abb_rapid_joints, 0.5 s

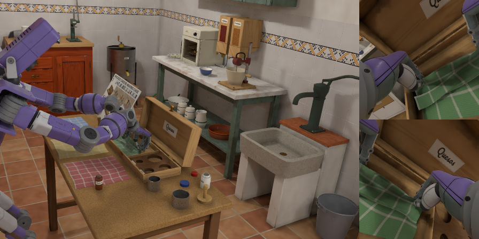R joints 87 16 -55 66 30 -68 40, 686 -81 38, 0 0 -100, 100 2 0, 0, tips 15 31 123, 21 44 124, 7 45 124, -13 47 122. L joints 86 17 -53 67 28 -70 41, 686 95 38, 1 0 -100, -100 -2 -1, 0, tips 14 -31 124, 21 -46 124, 4 -47 125, -12 -47 121. Torso joints 411. Base. Camera -63 -1680 877, 48 80 -35, 87 -49 8
T_ROB_R: MoveAbsJ [86.9,16.2,-55.4,65.9,30.1,-68.4,39.5], vmax, fine, tool0;
T_ROB_R: g_MoveTo 0.0;
T_ROB_R: Set_thumb [15.1,30.9,123.4];
T_ROB_R: Set_index [21.0,44.4,123.6];
T_ROB_R: Set_middle [6.6,44.6,124.0];
T_ROB_R: Set_ring [-12.7,47.0,121.8];
T_ROB_L: MoveAbsJ [85.7,17.0,-53.5,67.1,27.9,-69.5,40.6], vmax, fine, tool0;
T_ROB_L: g_MoveTo 0.1;
T_ROB_L: Set_thumb [14.1,-31.5,123.7];
T_ROB_L: Set_index [20.6,-45.9,124.1];
T_ROB_L: Set_middle [3.7,-47.2,125.4];
T_ROB_L: Set_ring [-12.3,-46.8,121.2];
Set_torso [411.4];
Set_base [0.0,0.0,0.0];

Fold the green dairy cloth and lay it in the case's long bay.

T_ROB_R: MoveAbsJ [87.6,17.3,-54.6,69.5,30.7,-71.8,39.9], vmax, fine, tool0;
T_ROB_R: Set_thumb [18.9,59.6,112.0];
T_ROB_R: Set_index [18.2,28.5,114.9];
T_ROB_R: Set_middle [5.0,37.9,120.1];
T_ROB_R: Set_ring [-12.7,47.6,121.5];
T_ROB_L: MoveAbsJ [86.3,18.1,-52.7,71.0,28.4,-73.2,41.1], vmax, fine, tool0;
T_ROB_L: g_MoveTo 0.0;
T_ROB_L: Set_thumb [18.3,-62.9,110.6];
T_ROB_L: Set_index [18.8,-28.8,115.4];
T_ROB_L: Set_middle [4.7,-36.7,119.5];
T_ROB_L: Set_ring [-12.3,-47.5,121.1];
Set_base [0.0,-0.2,0.0];
